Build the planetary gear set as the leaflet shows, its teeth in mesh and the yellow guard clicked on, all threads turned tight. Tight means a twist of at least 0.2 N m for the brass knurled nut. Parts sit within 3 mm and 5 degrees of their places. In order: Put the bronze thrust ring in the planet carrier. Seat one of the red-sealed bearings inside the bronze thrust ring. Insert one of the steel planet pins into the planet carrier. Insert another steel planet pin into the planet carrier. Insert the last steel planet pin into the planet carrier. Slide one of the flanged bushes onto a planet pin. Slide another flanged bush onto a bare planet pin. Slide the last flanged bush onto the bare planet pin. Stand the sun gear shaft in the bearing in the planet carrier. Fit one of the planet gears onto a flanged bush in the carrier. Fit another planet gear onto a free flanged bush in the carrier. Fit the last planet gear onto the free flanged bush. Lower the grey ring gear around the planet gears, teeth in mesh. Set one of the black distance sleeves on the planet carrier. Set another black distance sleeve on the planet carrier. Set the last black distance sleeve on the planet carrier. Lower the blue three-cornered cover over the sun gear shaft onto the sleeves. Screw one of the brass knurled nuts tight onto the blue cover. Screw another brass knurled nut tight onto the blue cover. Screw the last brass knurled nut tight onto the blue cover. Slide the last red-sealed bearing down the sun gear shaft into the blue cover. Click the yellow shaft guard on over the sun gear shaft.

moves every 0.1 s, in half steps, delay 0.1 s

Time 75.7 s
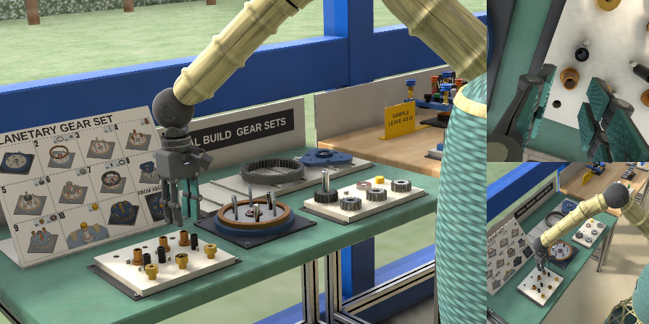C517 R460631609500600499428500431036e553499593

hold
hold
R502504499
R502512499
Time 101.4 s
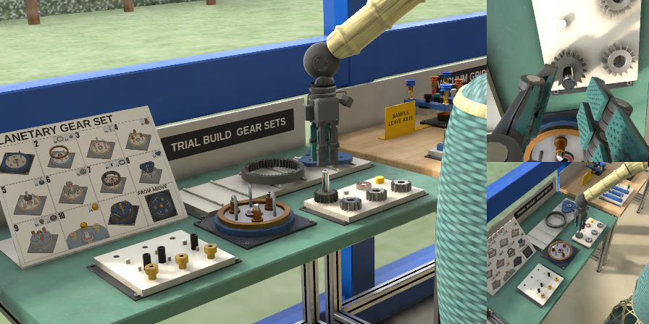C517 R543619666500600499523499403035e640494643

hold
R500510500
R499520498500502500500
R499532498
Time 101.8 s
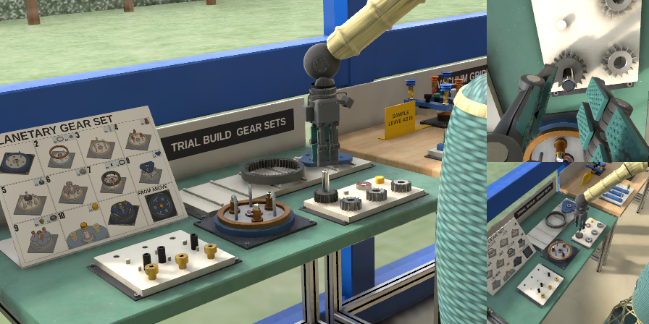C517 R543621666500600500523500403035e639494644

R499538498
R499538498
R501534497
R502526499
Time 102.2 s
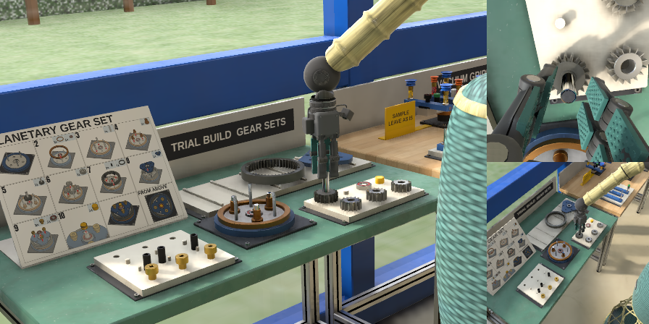C517 R543629666500600499522499402035e635496645

R500518500
R500510500e500506506
hold
hold
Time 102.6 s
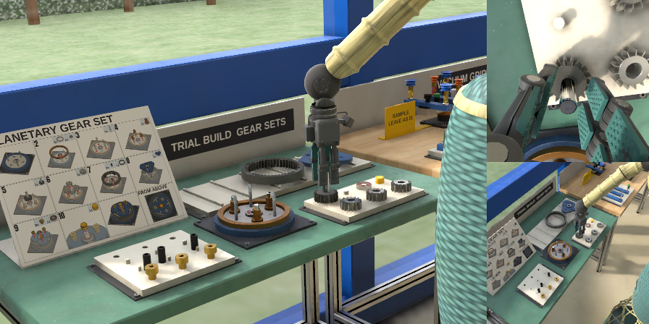C517 R543632666500600499522499402035e633497647

R499500498
R499500498500502500466
hold
hold
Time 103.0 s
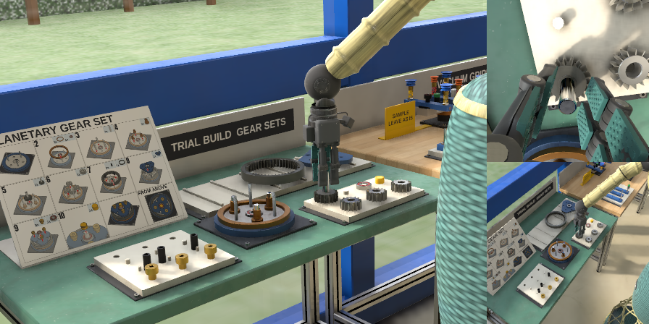C517 R543632666500600499521499402028e633497647

hold
hold
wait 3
R500488500
R497474499
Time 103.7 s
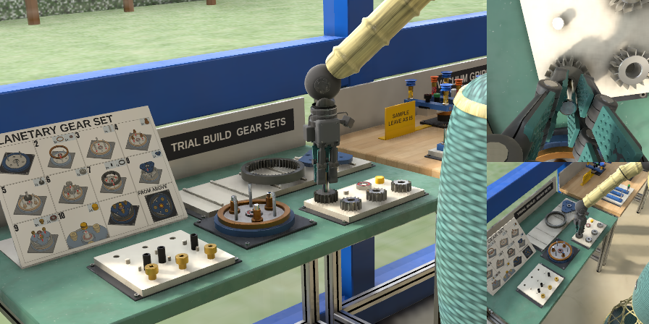C517 R543632666500600499521499402012e633497647

R492456496
R484442489503502501500
R456440475503510501500
R428446461500516500500e451478472
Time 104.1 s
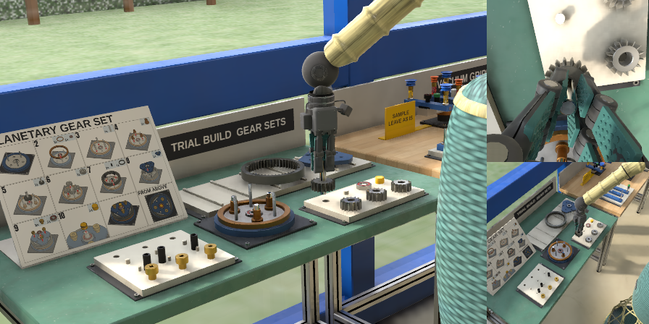C517 R541623665499600500519500402012e635494644

R411452454499520498500e431480470
R406458453500520500500
R408462451501520502500
R405466449501520502500
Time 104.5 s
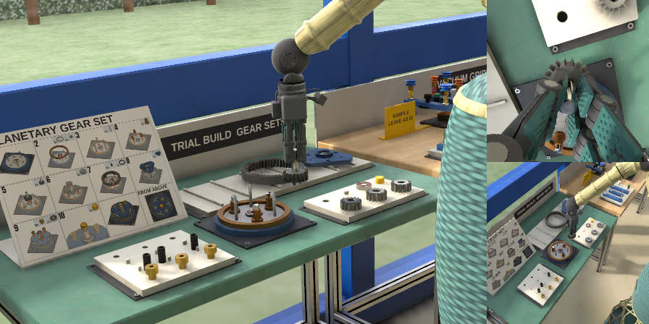C517 R522614655500600500505500400012e622489637

R410482450500520500500
R418502456500520500500e421504472
R436536467501514502500
R454560477501510502500
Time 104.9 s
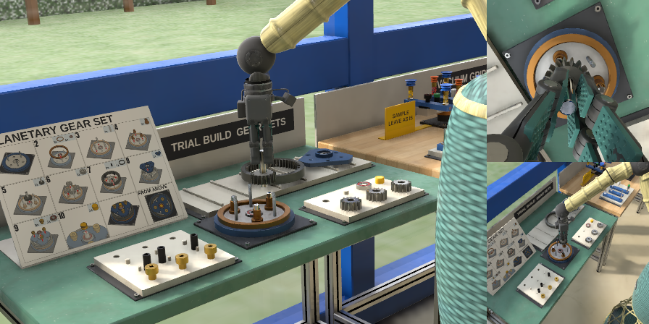C517 R503612645500600500491500400012e604488628

R474558485
R489540493500502500500
R499516498
hold
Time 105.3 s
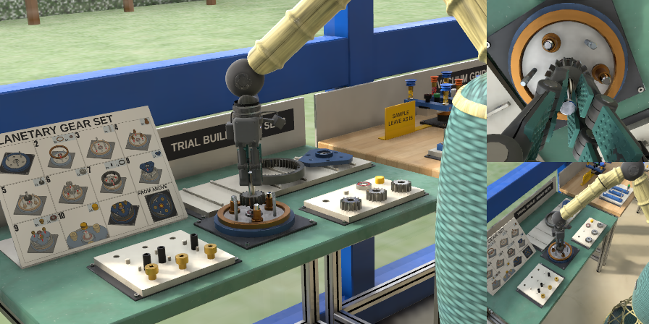C517 R498624642500600500487500401012e592492627

R503496501
hold
hold
hold
R501502497498500501500
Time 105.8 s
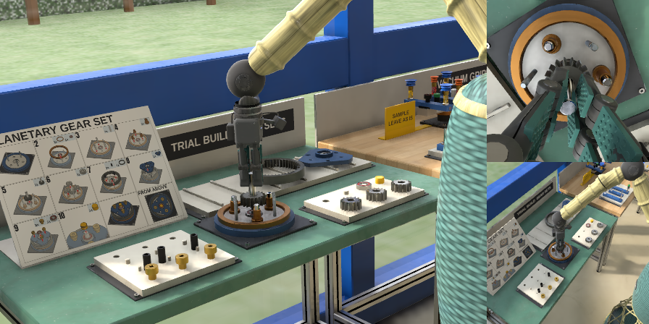C517 R498624643500600500487500401012e592492628

R501508497499500503500
R502510499
R500508500
R499506498
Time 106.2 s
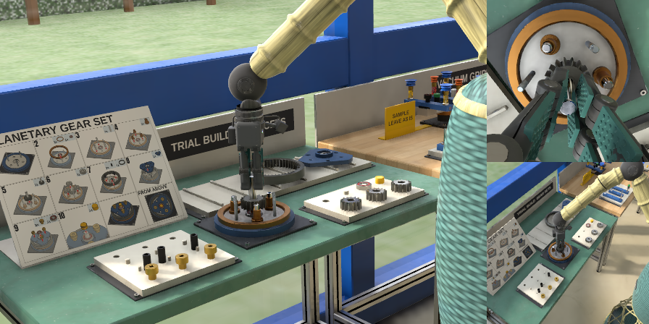C517 R498626643499600499487499401012e592493629

R499508498
R500508500498500501500
R500506500
R500502500
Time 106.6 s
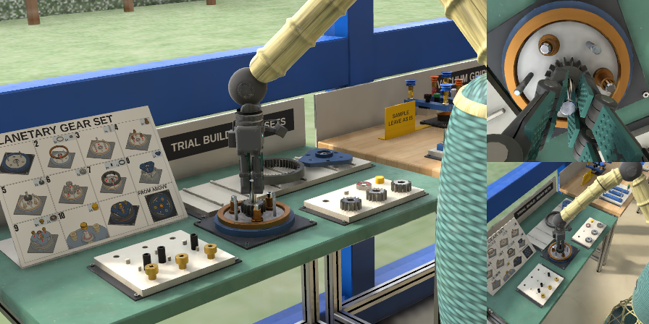C517 R498628643499600499487499401012e591494629

hold
hold
R499504498500502500512
hold
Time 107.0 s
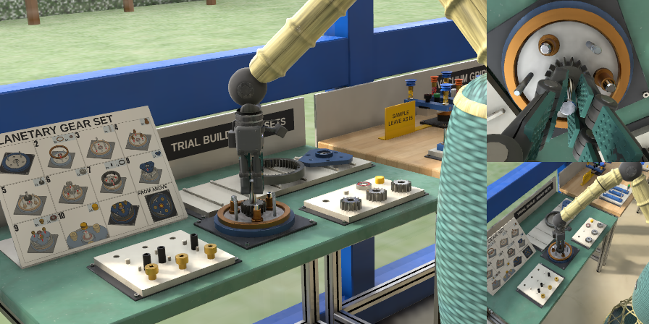C517 R498628643499600499487499401012e591494629

R500504500500500500500
R500500500
R502492499
R499476498
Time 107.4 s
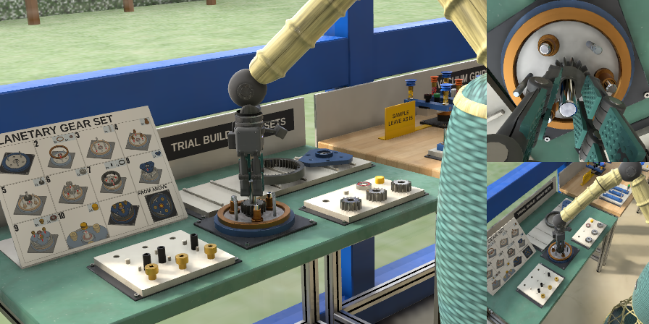C517 R498629643499600499487499401024e590494629

R502458499
R509442501
R531444504500496500540e555478501
R566464508500490500540e575478511
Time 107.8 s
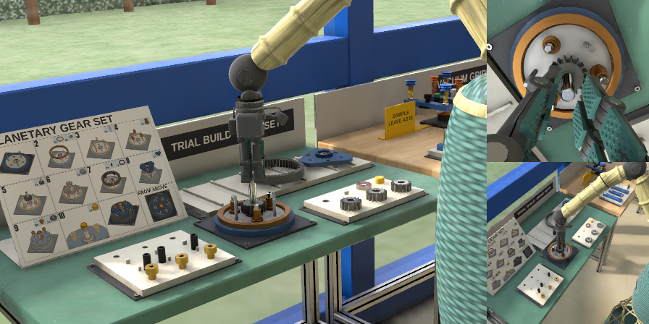C517 R500619643499600499487499401024e595491628

R592490511500486500540e583482516
R603510512500486500530e584488518
R604522514499486498500e580494520
R606528515501484497500e578498518
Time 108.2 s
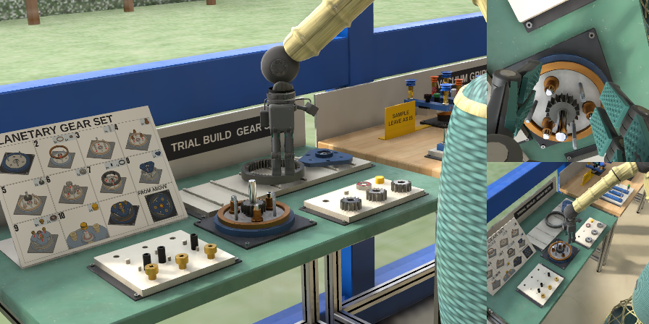C517 R519618645498600499497499400064e612487631

R606532515501484497500
R606534513502486499500
R599536513500488500500
R594540511499488498500
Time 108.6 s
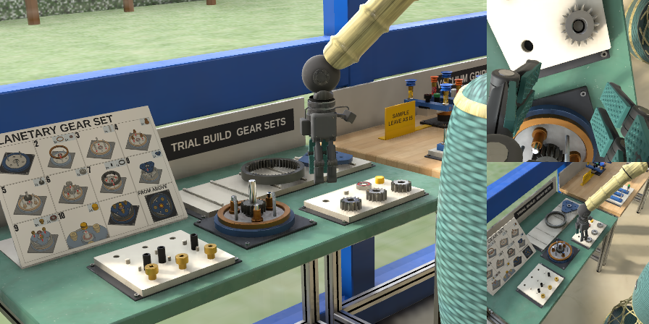C517 R542625649499600500508500400066e629487634

R573540509501490497500e541510516
R544534506501494497500e516510511
R520522502501496497500
hold
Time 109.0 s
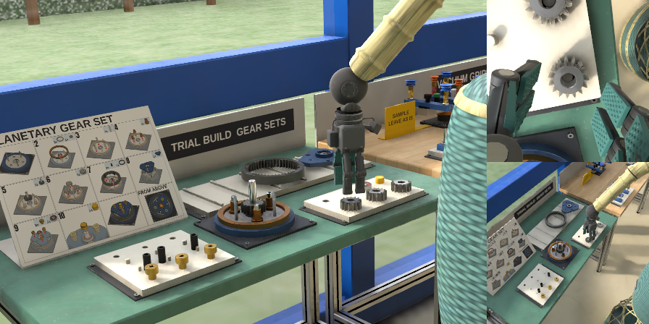C517 R556633651499600499514500401066e639489638

R500500500
hold
hold
hold
hold
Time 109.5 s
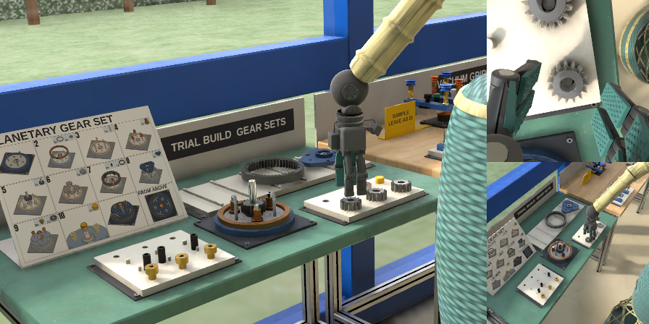C517 R556634651500600500515500401066e638489638

R497498499
hold
hold
hold
R500506500
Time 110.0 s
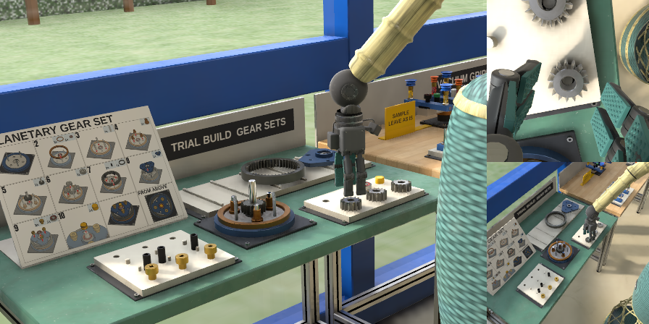C517 R556634651500600500515500401066e638489638

R500514500
R500526500
R500532500
R501528497
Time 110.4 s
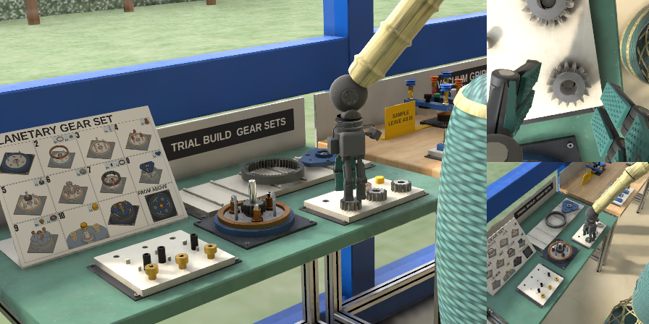C517 R556638651500600500515500401066e636490639

R499518498
R500508500
R500504500
hold
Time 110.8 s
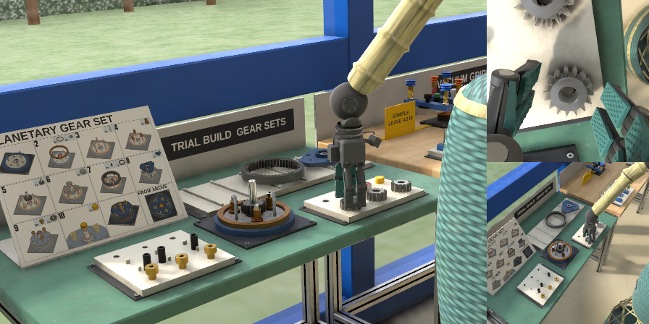C517 R556641651500600500515500401066e632491640

hold
R499498498500500500472
hold
hold
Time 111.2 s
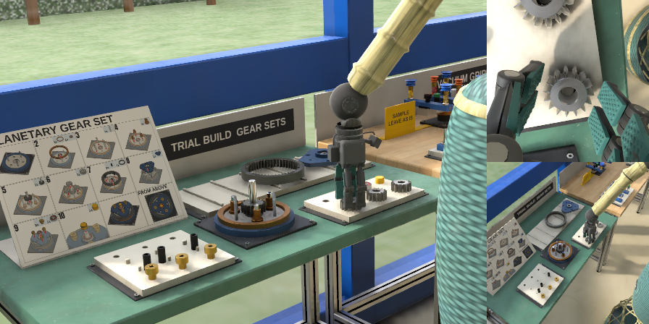C517 R556641651500600500515500401050e632491640

hold
R500500500
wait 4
R502500499
hold
hold
hold
R500490500
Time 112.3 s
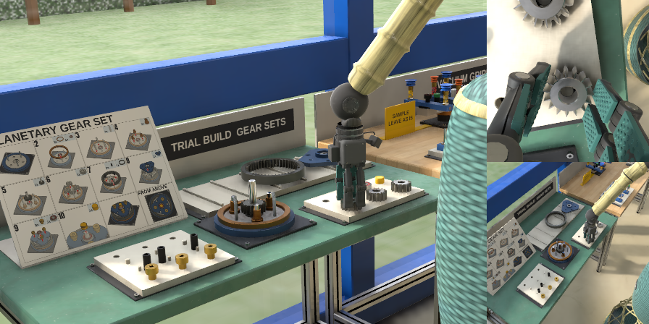C517 R556641651500600500515500401048e632491640

R497476499
R487464498500496500500
R470456497500490500500e516500503
R439456499500482500500
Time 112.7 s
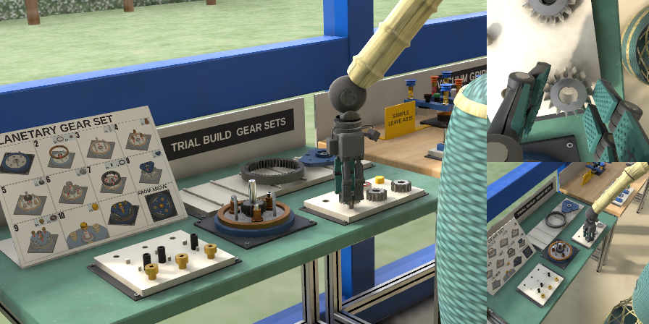C517 R554636651500600500517500401048e635490639

R414460501500476500500
R401466499500472500500
R396468497500470500500
R396472499501468502500
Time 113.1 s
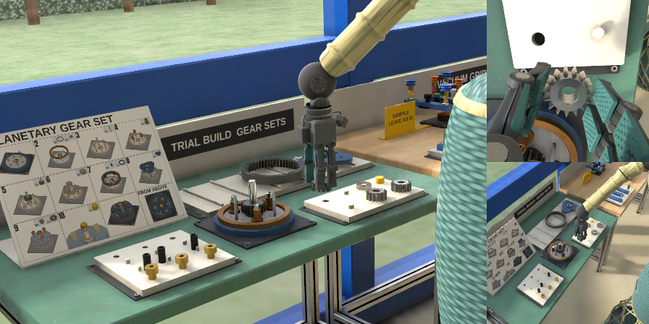C517 R536628651501600500535500406048e629492641

R398476498499468503500e443530519
R400486498499470503500e439534520
R411498498501474502500e437532515
R441510499501482502500
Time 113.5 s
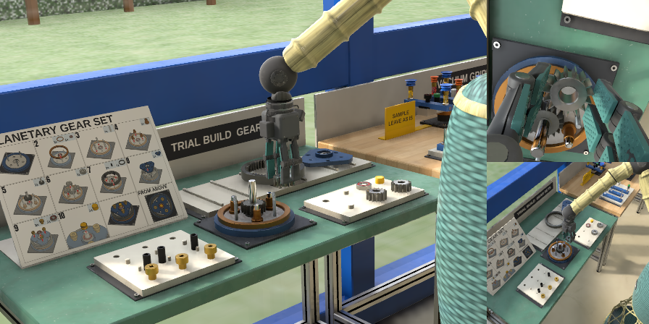C517 R514624650500600499555499417048e615498644

R470518499501490502500
R491512499
R497504499
hold
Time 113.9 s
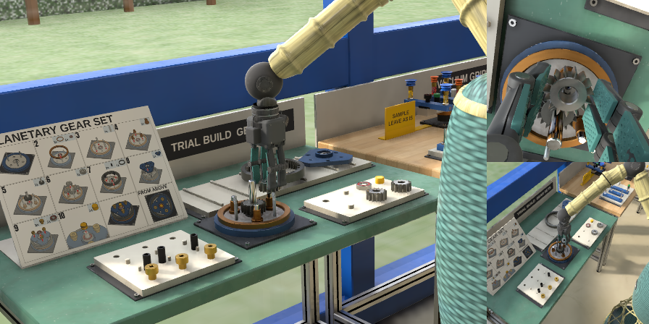C517 R508627650500600499561500421048e608502646

hold
hold
R503498501
R503496501
